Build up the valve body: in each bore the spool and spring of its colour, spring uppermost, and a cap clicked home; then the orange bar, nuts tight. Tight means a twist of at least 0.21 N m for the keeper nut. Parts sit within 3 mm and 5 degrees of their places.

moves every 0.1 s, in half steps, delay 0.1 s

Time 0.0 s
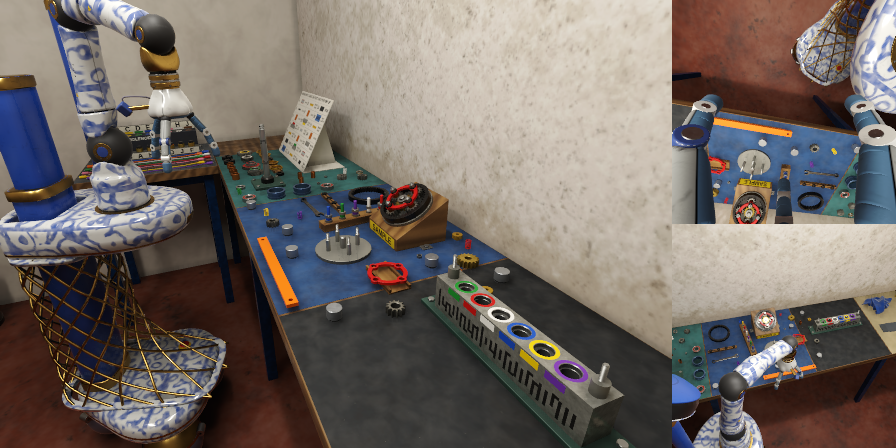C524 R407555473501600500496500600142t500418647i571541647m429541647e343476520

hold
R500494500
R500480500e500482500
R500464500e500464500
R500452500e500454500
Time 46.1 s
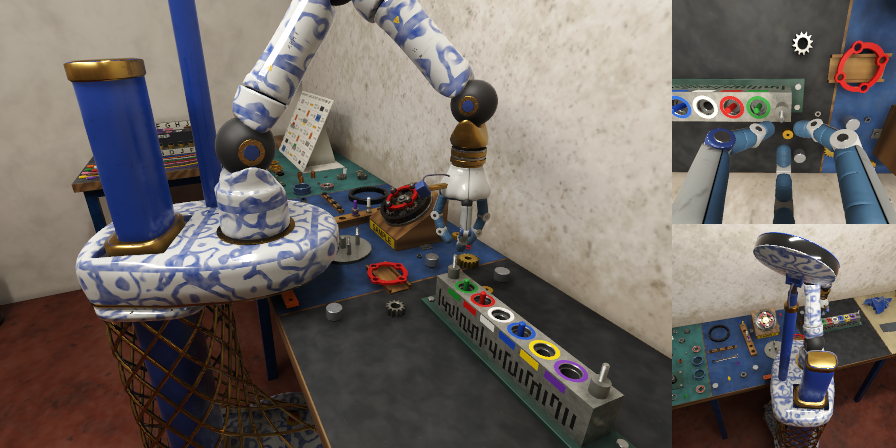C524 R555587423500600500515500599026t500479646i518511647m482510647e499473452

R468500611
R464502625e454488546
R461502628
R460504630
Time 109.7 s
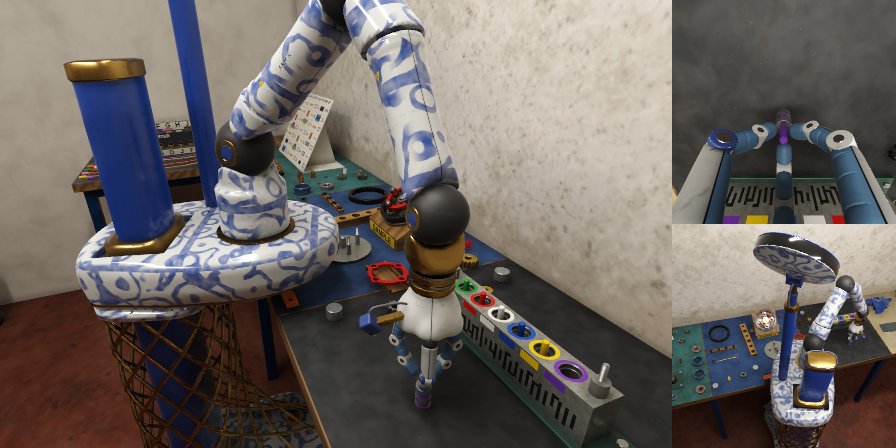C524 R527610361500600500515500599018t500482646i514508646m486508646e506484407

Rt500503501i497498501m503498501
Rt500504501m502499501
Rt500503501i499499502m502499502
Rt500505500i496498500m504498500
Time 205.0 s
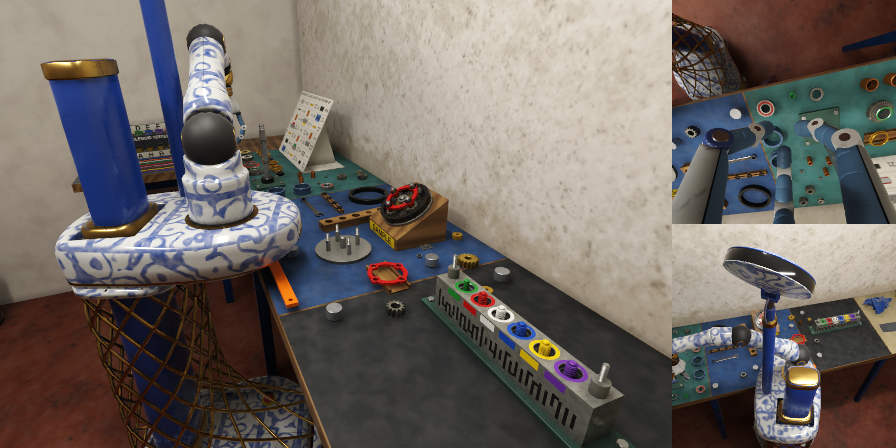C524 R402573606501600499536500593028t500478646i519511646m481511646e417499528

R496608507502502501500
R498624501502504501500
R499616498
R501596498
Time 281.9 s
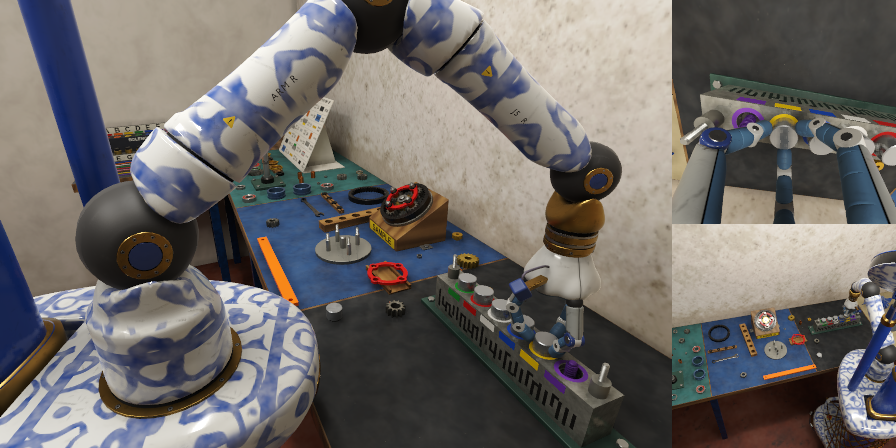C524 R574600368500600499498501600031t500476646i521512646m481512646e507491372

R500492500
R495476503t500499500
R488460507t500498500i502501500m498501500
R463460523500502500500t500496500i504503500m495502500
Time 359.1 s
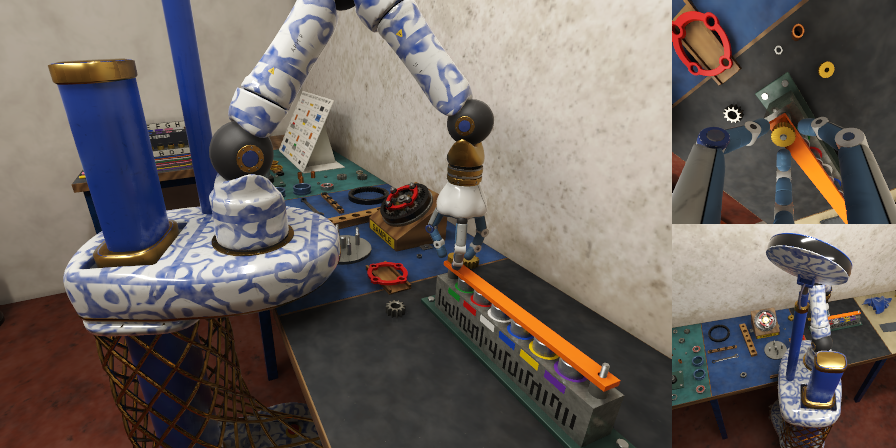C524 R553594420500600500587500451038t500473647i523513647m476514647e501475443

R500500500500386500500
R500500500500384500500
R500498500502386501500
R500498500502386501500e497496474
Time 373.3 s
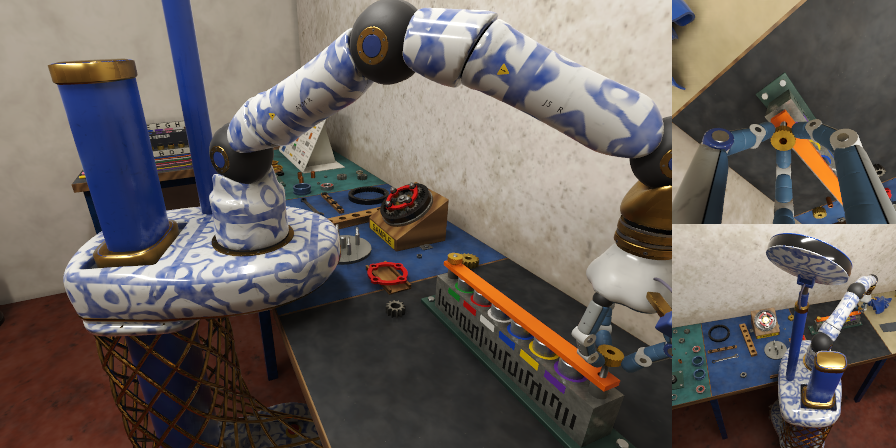C524 R580590347500600500429500570023t500480645i517509645m483509645e515501387

R500512506
R501510504
R500510500
hold
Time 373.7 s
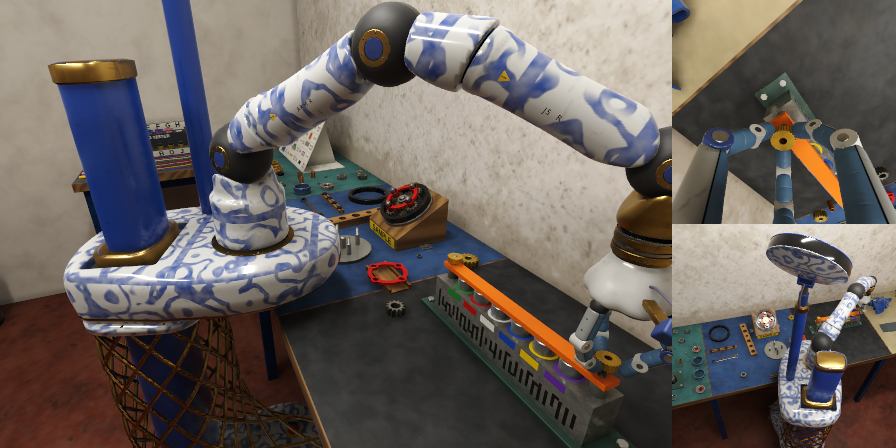C524 R580592347500600500429500570023t500480645i516509644m483509645e516502387

hold
hold
R498506499t500506497i488496495
R500512500500508500500
R500510500500548500500t500506498i489496496m512496495e511502513
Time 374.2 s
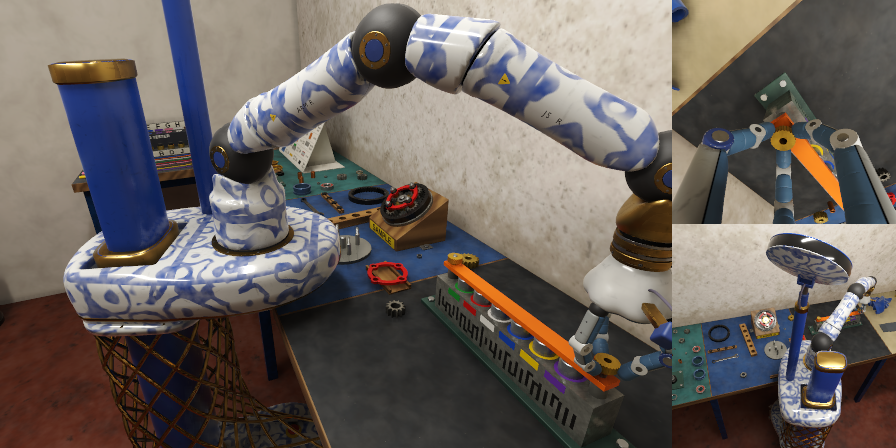C524 R580594347500600500429500570023t500480645i516509645m483509645e516503387

R500504500500592500500
R500504500499614502500
R500506500499620502500
R500506500499622502500t500504498i489497495m510495495
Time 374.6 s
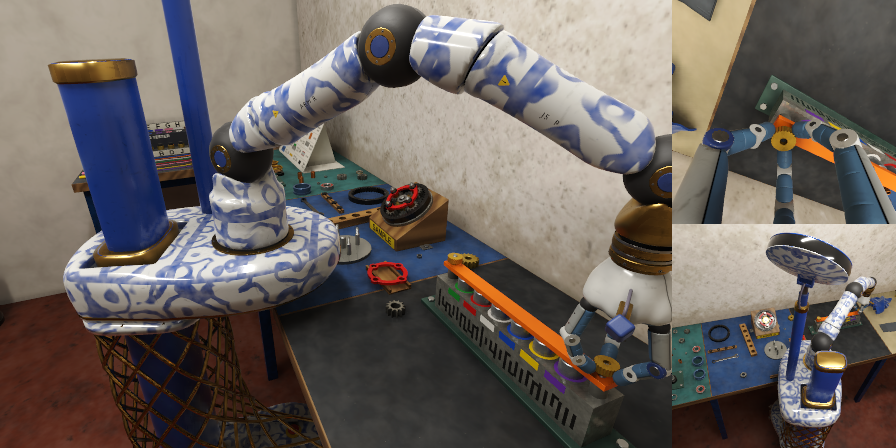C524 R580594347500600500485500599023t500480645i517509645m484510645e519503391

R500504500499624502500
R500504500499622502500
R499504498499620502500
R499504498500622500500
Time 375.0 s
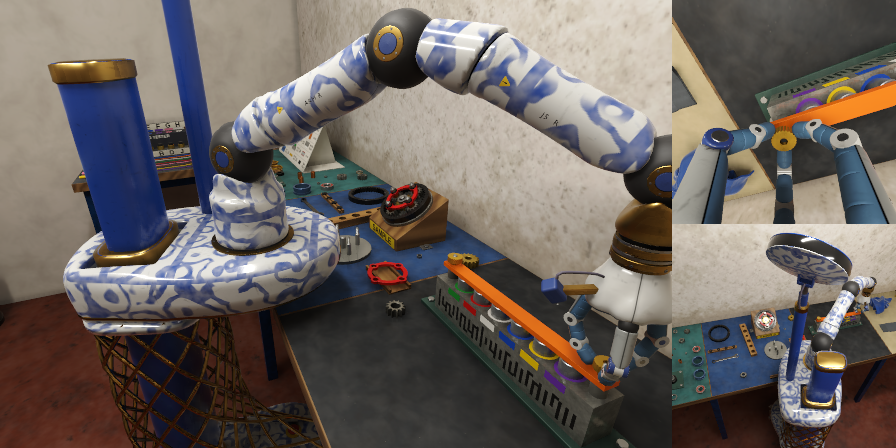C524 R581594347500600500566500575023t500480644i517509645m484510644e522504395

R498504499500624500500e518510526
R498504499499622502500
R500504500499620502500t500503499
R499502498499622502500i488497495
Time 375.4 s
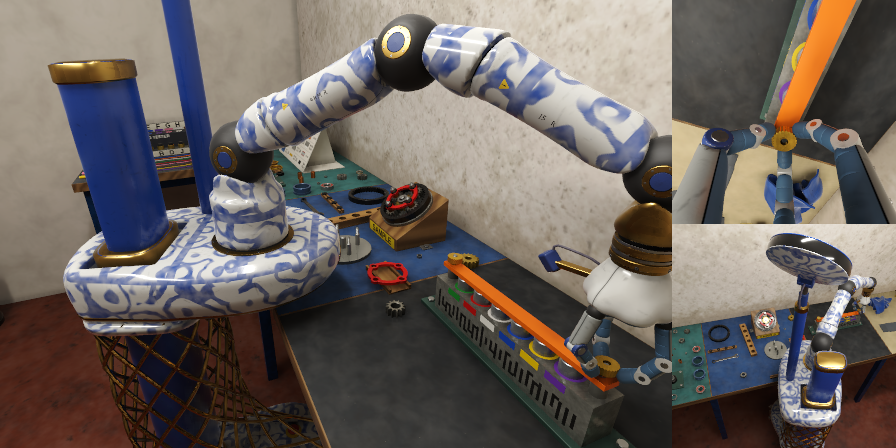C524 R581594347500600500600500498023t500480644i517509645m484510644e525506399

R499502498499622502500
R499504498499622502500
R498502499498624499500m509494496
R499502498498622499500
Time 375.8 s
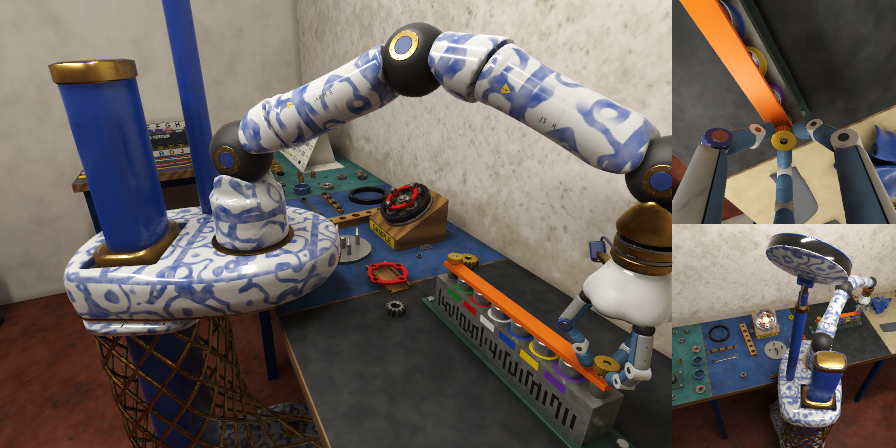C524 R581594347500600500563500423023t500480644i517509645m484510644e527508403

R499502498499622502500
R499502498499622502500e516520519
R498502499498622501500m509496495
R498502499498622499500t500505498
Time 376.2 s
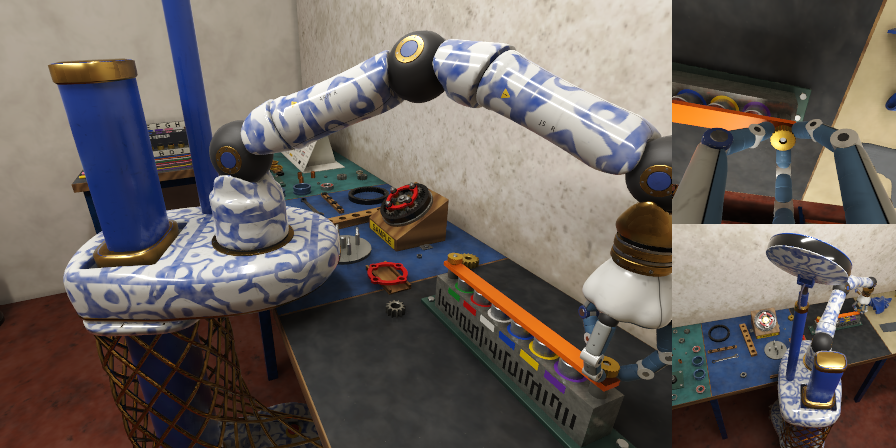C524 R581594347500600500482500402023t500479645i517509645m483509644e530511406

R498502499500622500500
R499502498500622500500
R501502498498622501500i489498496
R501500498498622501500i490498496e512522516
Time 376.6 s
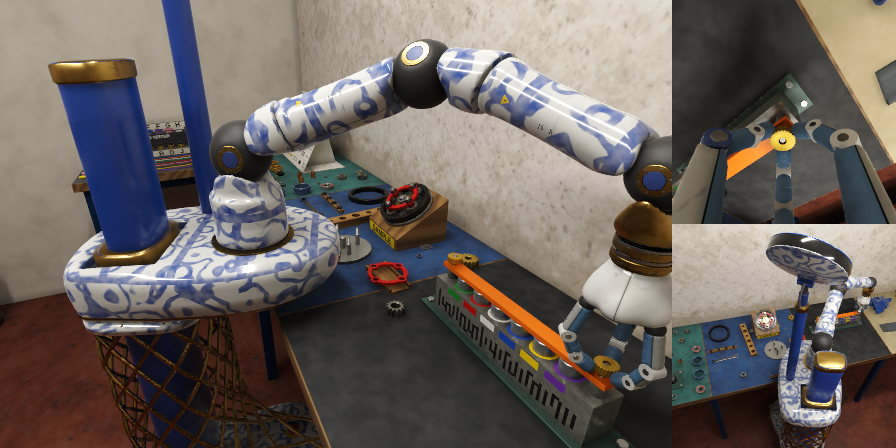C524 R581594347500600500413501451023t500479645i516509644m483509644e531513409

R499500498500622500500
R499500498500622500500m511496495
R499500498500612500500t500504499i491497496
R501500498498572501500m512495495
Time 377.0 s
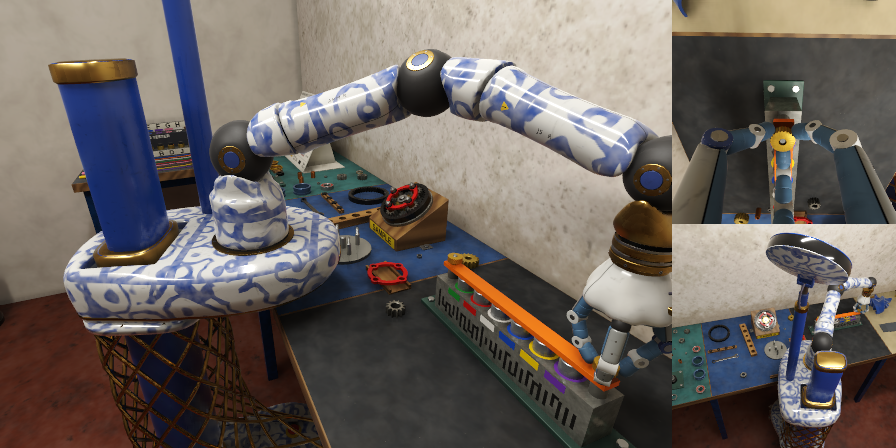C524 R581594347500600501406500535023t500480644i515510644m482510644e533517411

Ri491496496
hold
R499500498500500500500
R499500498500492500500t500503499i493497497m509496496
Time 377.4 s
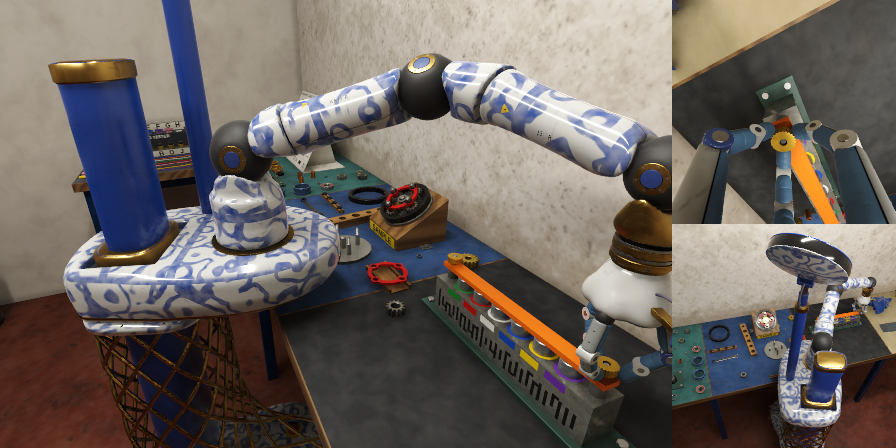C524 R581594347500600500416500554023t500480645i515510645m482510644e533517412

R501500498500452500500t500501500i498499499m503499499
R501498498500406500500t500499500i501500500m500501500e496492493
R500496500502382501500i502500500m499501500
R500496500502378501500t500498500i502500500m499502500
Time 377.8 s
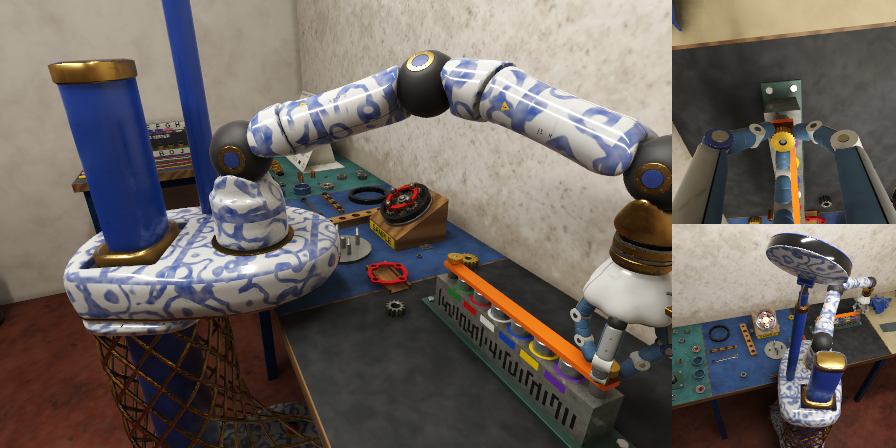C524 R581594347500600500400500503026t500478645i516511645m480510645e533516410

R502494501501378498500i502501500m499501500
R501494502501378498500e493484494
R499498502500378500500
R499500502502378501500t500498501i503502501m499501501
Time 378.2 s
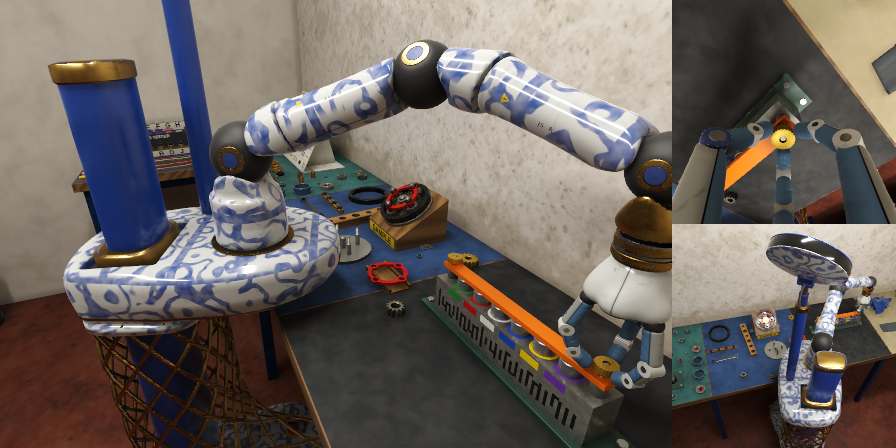C524 R581593347500600500426500432029t500477645i518511645m480511645e531513409

R500500500502380501500t500497501i504502501m498501501
R500498500501378498500t500497501m498502501
R500500500501378498500t500497501i503501501
R500500500502378501500m499501501
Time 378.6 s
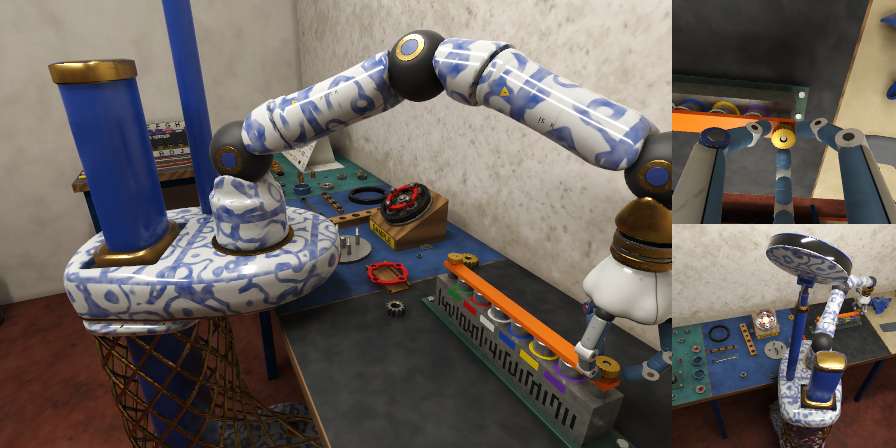C524 R581593347501600500515500401035t500474646i522513646m478513646e528508405

R500500500502380501500m499501501e492494485
R500500500500380500500
R500498500501380498500
R500498500501378498500
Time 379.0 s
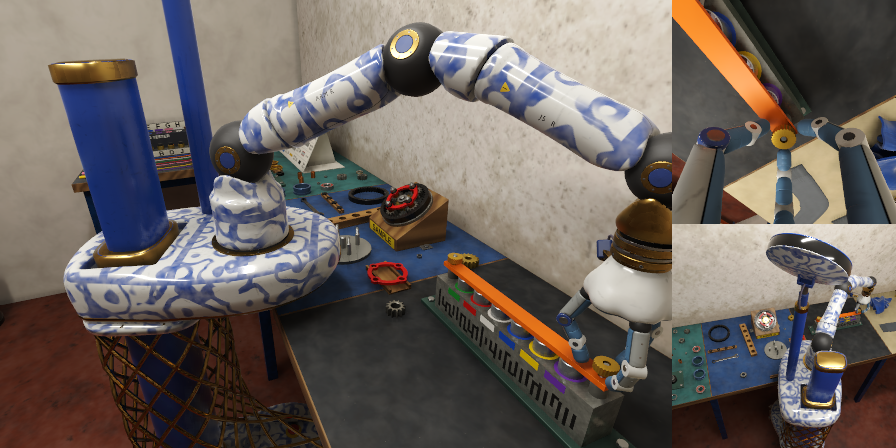C524 R581593347500600500585500448037t500473647i522513646m477514647e526506402

R498500499500378500500i501500500
R500500500500378500500
R500500500502380501500
R500500500502380501500e490496483
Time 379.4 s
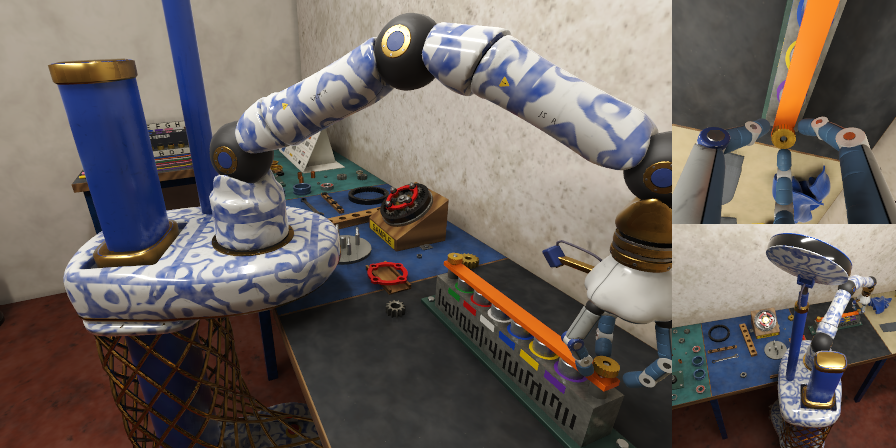C524 R581593347500600500595500533037t500473647i523513646m477514647e523504397

R500500500500380500500
R499500502501380498500
R498500499501380498500
R500498500501380498500
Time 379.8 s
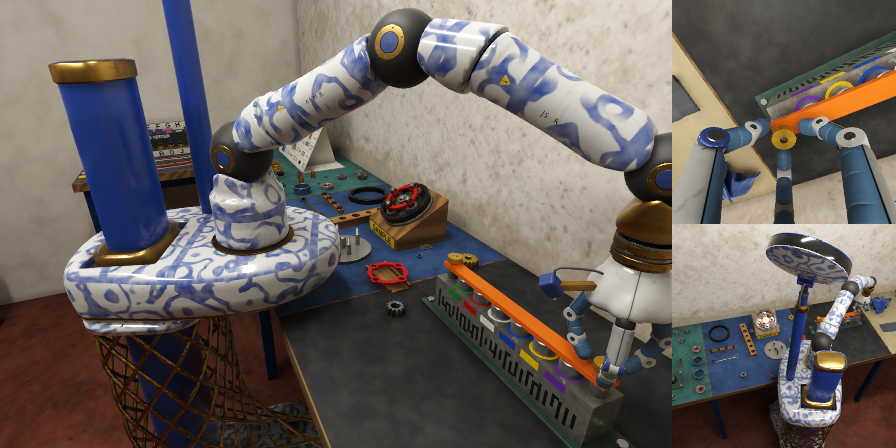C524 R581593347500600500546500589038t500473647i523513646m477514647e521503394

R502500501500380500500
R500500500500380500500t500503500i498499500m503498500
R498500499501378498500t500505500i496498500m505497500e488498482
R500498500501386498500t500505500
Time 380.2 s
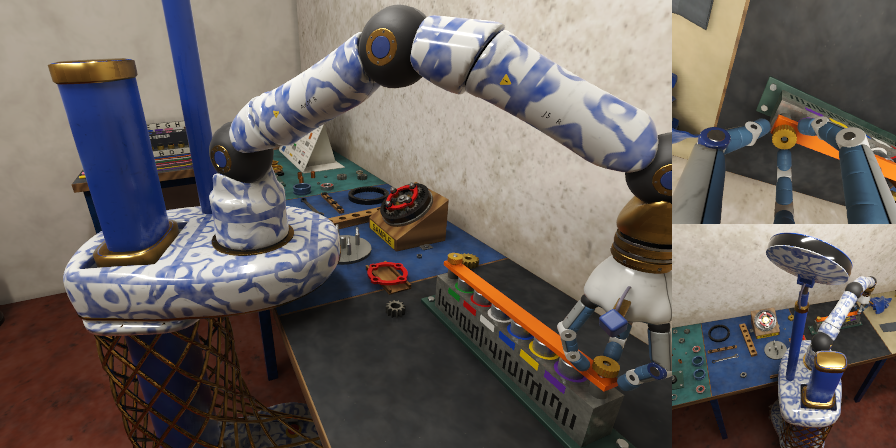C524 R580593347500600500452500588034t500476647i522513646m479512647e517502389

R499500502500426500500t500505500i496498500m505497500
R500500500t500505500i496498500m505497500
Rt500505500i496498500m505497500
Rt500499500i496498500m500500499
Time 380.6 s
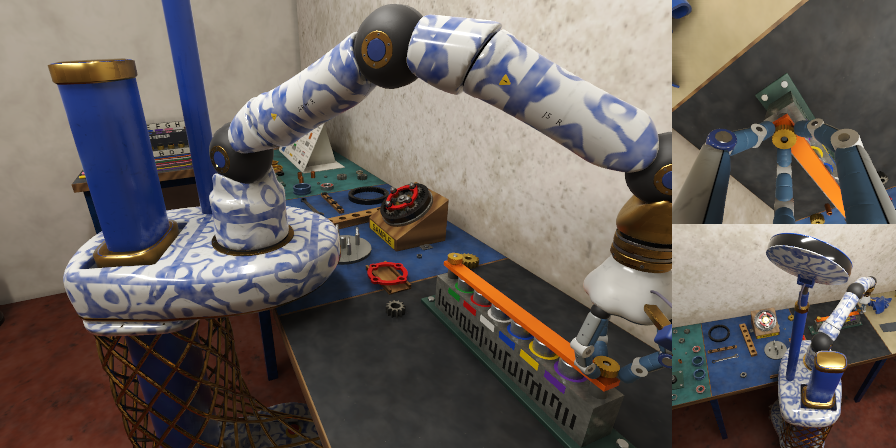C524 R581593347500600500426500568025t500480647i519511647m482510647e517502387

R500500500500508500500t500504498i496497498m506496497
R500500500500548500500t500508496i491495495m511493494
R500500500500592500500t500509496
R500500500500618500500i490495495m511493494
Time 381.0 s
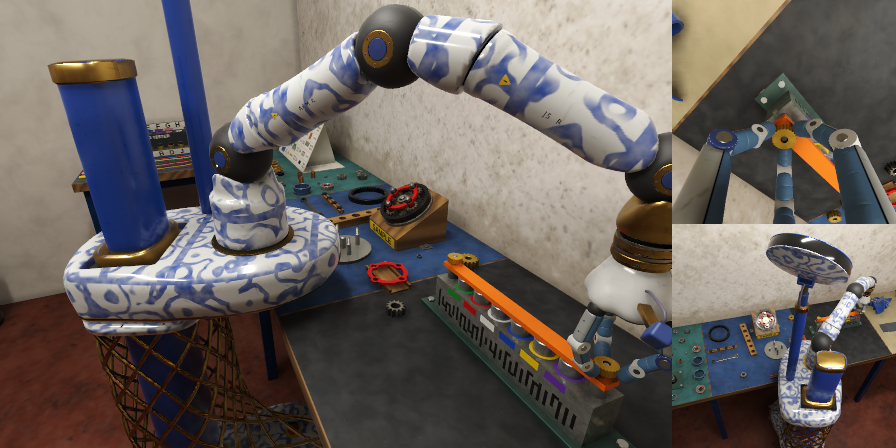C524 R581593347500600500452500588023t500481646i518509646m484510647e517502389

R498500499499622502500t500509496i489495495m512492494
R498498499499622502500t500510496i487494494m513491493
R500498500499622502500t500511496
R500498500500622500500
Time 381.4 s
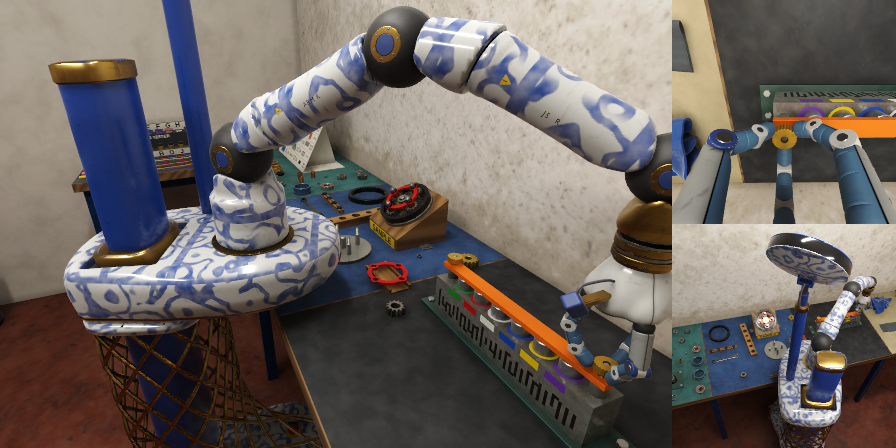C524 R581593347500600500537500593023t500481646i518509646m484510647e520503393

R500498500500622500500t500511495i487494494e516506525
R500498500499620502500
R500498500499620502500
R500500500499620502500
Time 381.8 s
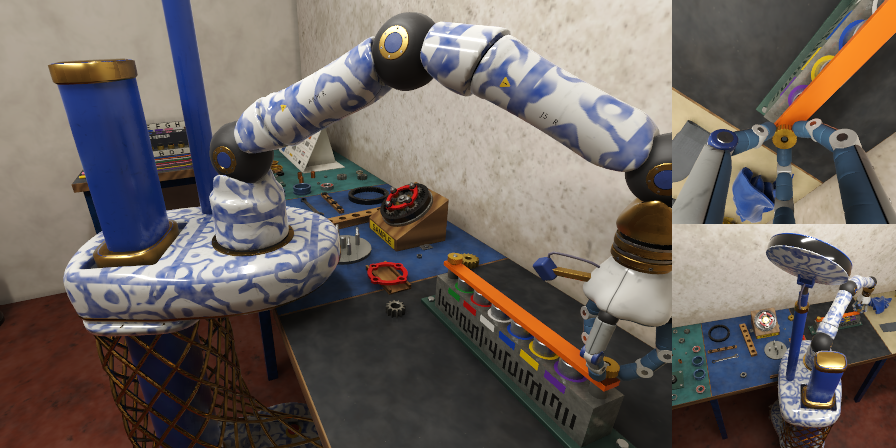C524 R581593347500600500591500542022t500481646i518509646m484510646e523504397

R500500500500622500500
R500498500498622499500
R500498500498620501500
R500500500499620502500i486495493
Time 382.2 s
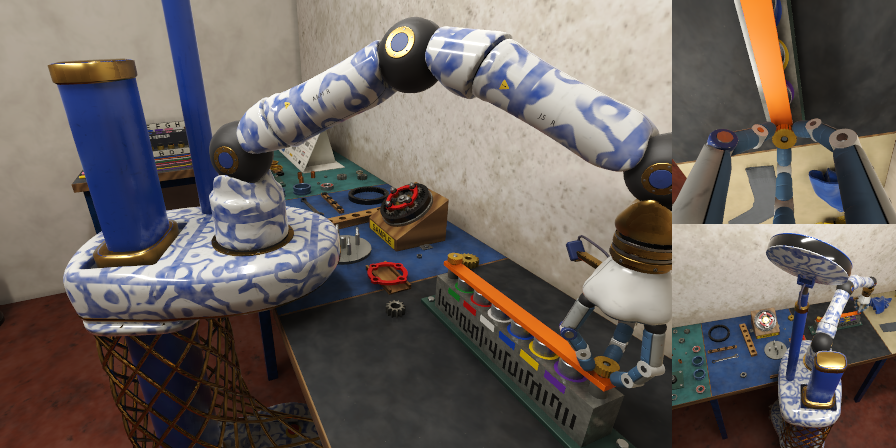C524 R581593347500600500585500448022t500481646i518509646m484510646e526506401

R502500501500622500500e515516521
R500498500500622500500
R500498500498620499500
R500498500498620501500
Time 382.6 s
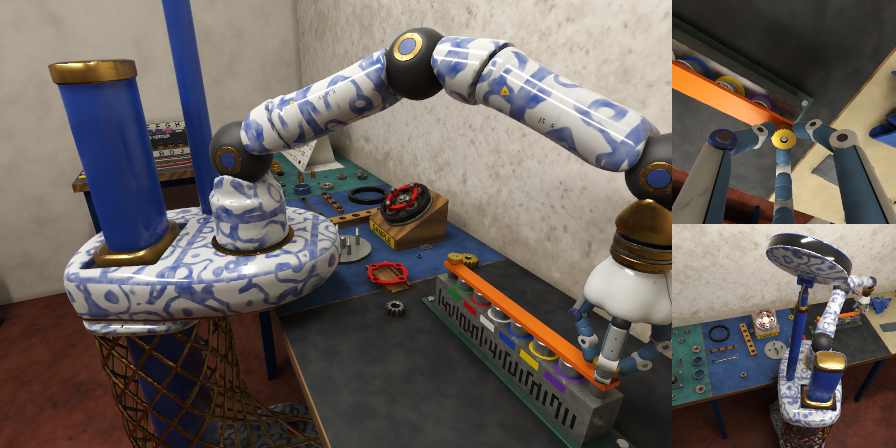C524 R581593347500600500514500401022t500481646i517510646m483509647e528509405

R500498500499622502500
R501500498500622500500
R501498498498620499500e512516518
R500498500498620499500
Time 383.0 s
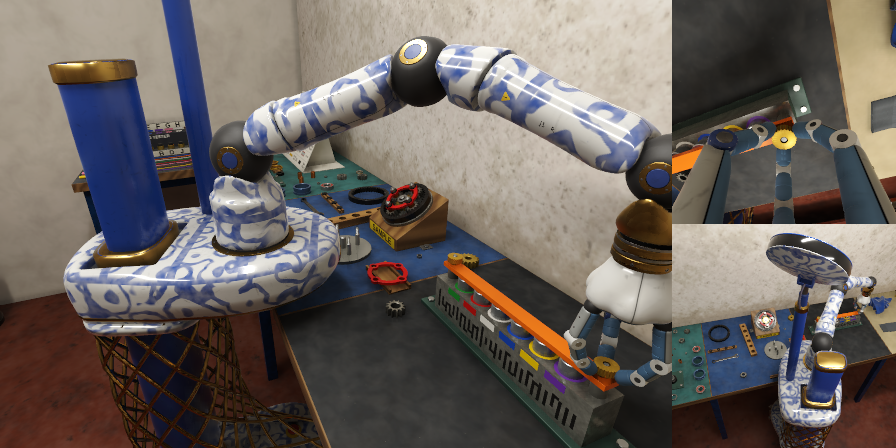C524 R581593347500600500433500425022t500481646i517510646m483509647e531512408

R500500500498620499500
R501498498500622500500
R501498498499622502500
R500498500499622502500e509520513
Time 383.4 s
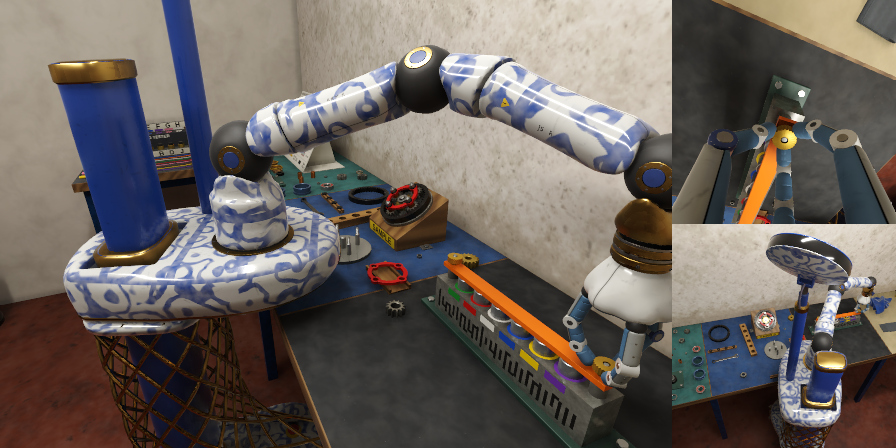C524 R581594347500600501400500503022t500482646i517510646m483509647e532515410

R500498500498612499500
R500498500498572499500
R500498500500528500500
Rt500508496i490494495m513492493
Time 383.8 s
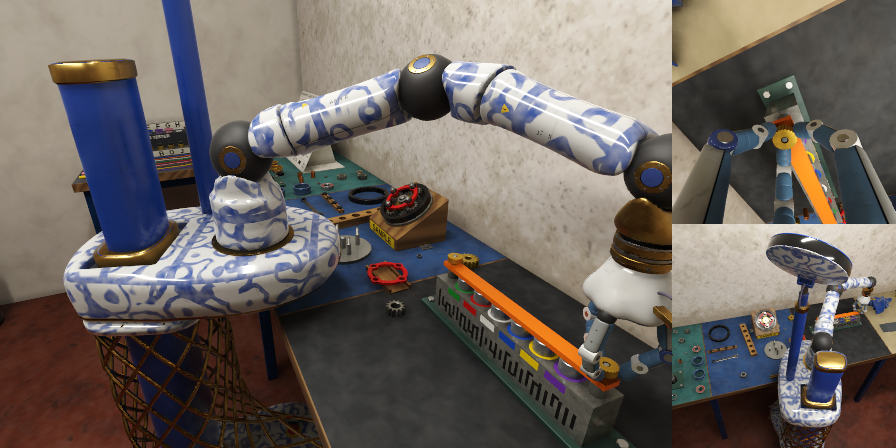C524 R581594347500600500416500554022t500482646i517510646m483510647e534517412

Rt500507497i492495496m511494495
R500498500500492500500t500505498i494497497m508495496
R498498499500452500500t500502499i497499499m503498499
R498498499500408500500t500499500i499500500m499500500
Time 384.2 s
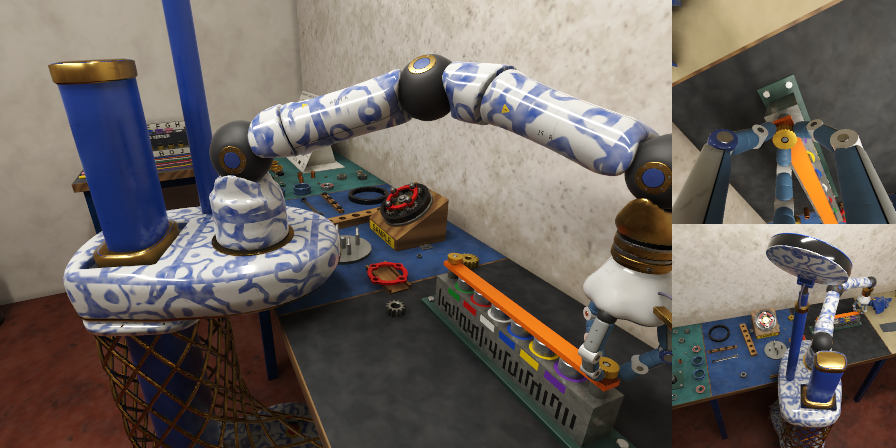C524 R581594347500600500409500542024t500481646i517511646m482510647e533517411

R498498499500384500500t500499500i501500500m499501500
R500500500500380500500t500499500i502501500m499502500e494488492
R501500498500378500500t500498500i503501500m499502500
R500500500500378500500t500494500i505503500m495504500
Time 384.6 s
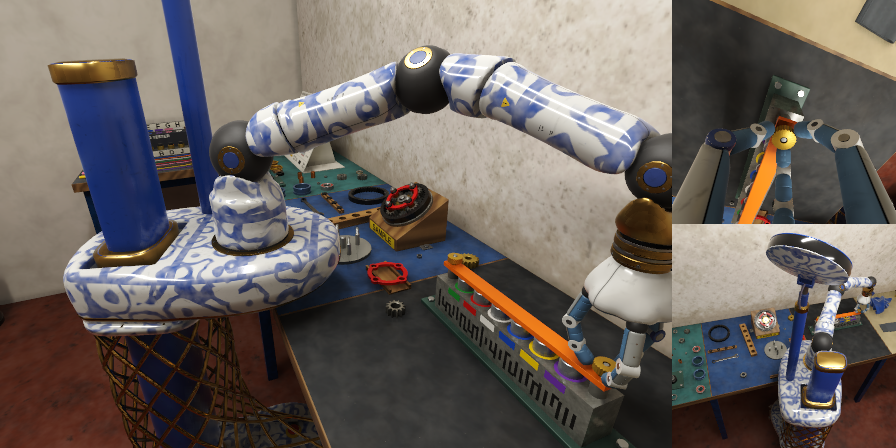C524 R581594347500600500408500460028t500479647i519512646m480511647e532514409

R498498499502378499500t500494500i504502500m496503499
R498498499502378499500e491486487
R500500500500378500500
R500500500500380500500
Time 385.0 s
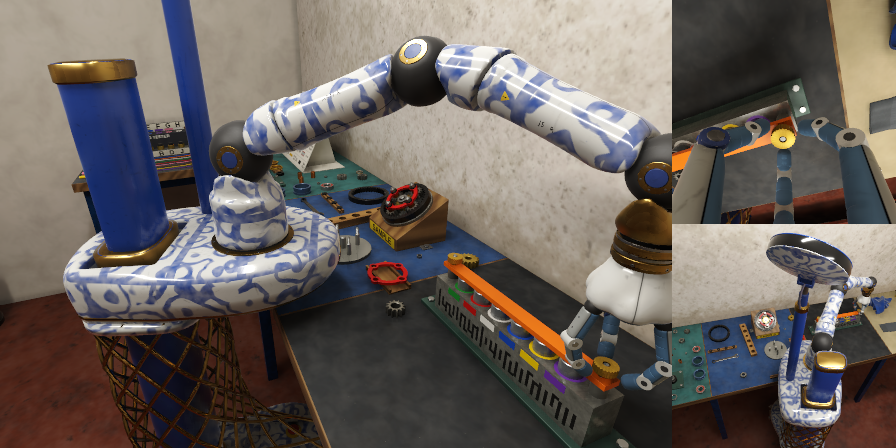C524 R581594347500600500472500404038t500473647i523514646m477514646e530511407

R500500500502380501500
R498500499502380501500
R500498500501378498500
R499498502501378498500
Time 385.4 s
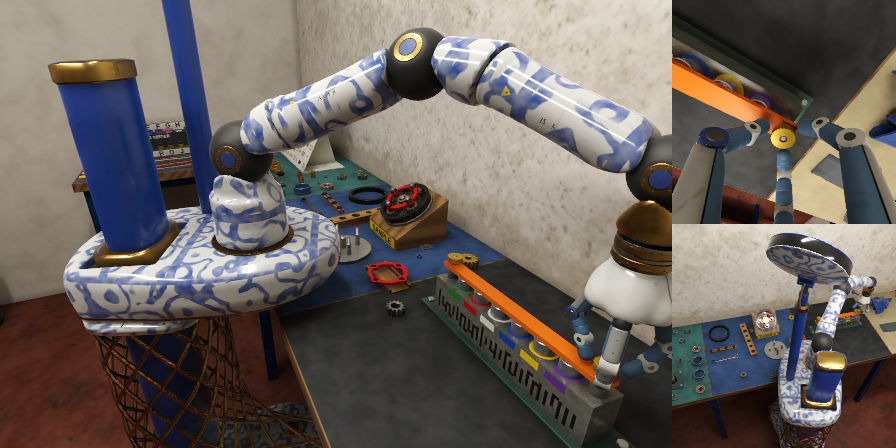C524 R581594347500600500556500417038t500473647i523514646m476514646e527507403

R500500500500380500500e492492485
R500500500502380501500
R500500500502380501500
R498498499501378498500
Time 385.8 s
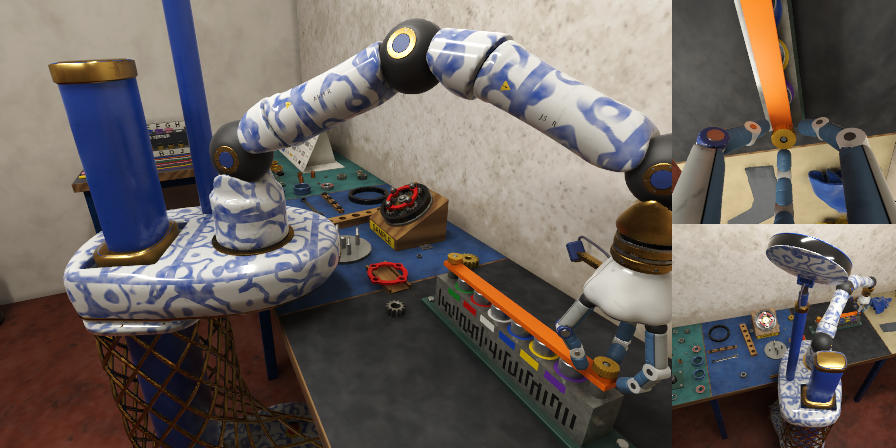C524 R581594347500600500599500489038t500473647i523514646m476514646e525506399

R500498500501378498500
R500500500500378500500e490496485
R500500500500380500500
R499500502500380500500
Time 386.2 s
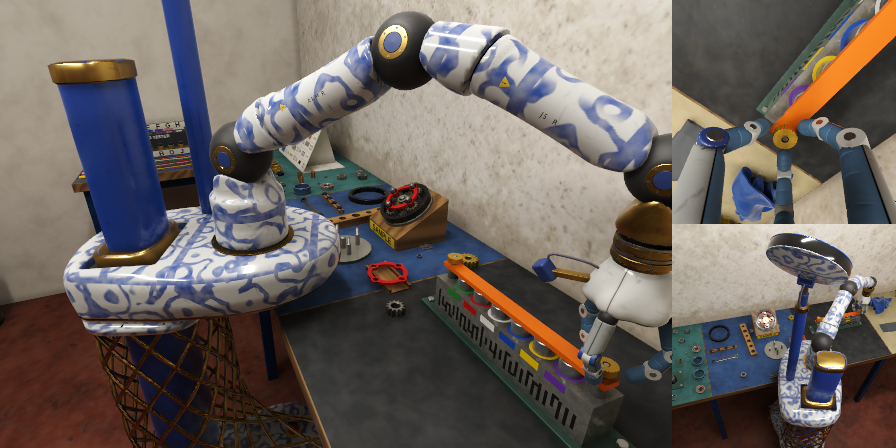C524 R580594347500600500579500561038t500473647i523514646m476514646e522504396

R500498500501380498500
R500498500502380499500
R500500500500378500500
R500500500500380500500t500503500i499499500m502499500
